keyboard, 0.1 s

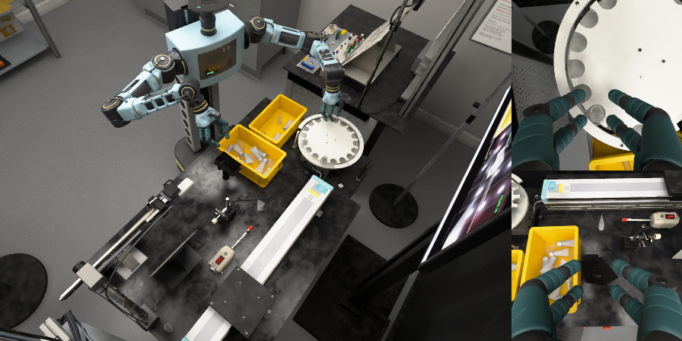R -83 1045 786, 45 82 -35, -61 0 -79, 36, tips 19 -26 131, 19 26 131, -19 26 131, -19 -26 131. L 411 1166 1037, 18 96 -21, -69 -3 -72, 27, tips 19 22 131, 19 -21 131, -19 -20 131, -19 21 131. Base. Camera 2110, 5 85 53, 100 -5 0

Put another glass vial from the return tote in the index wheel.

L> a5 r8 w1 e2 x2 index 0 2 0
